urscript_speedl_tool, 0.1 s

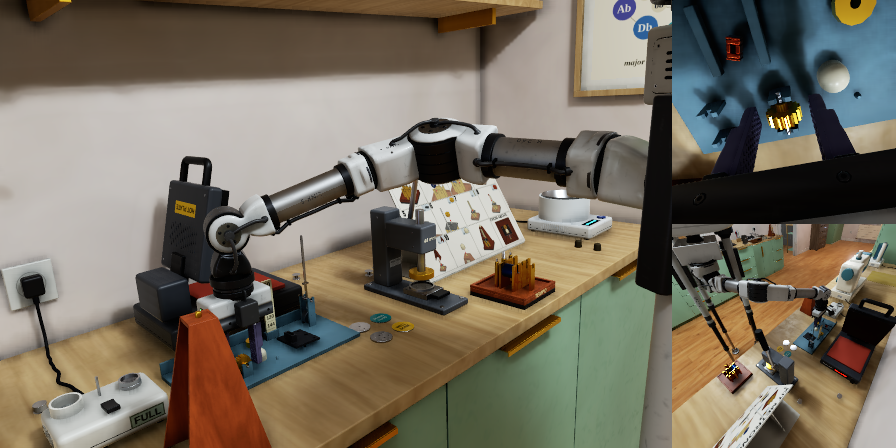R -184 415 778, 0 100 0, 75 0 66, 44. Camera 446, -2 24 97, 100 7 0

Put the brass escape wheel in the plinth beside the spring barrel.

speedl(in_tool([0.000, 0.000, 0.000, 0.00, 0.00, 0.00]), a=5)
rq_move(247)
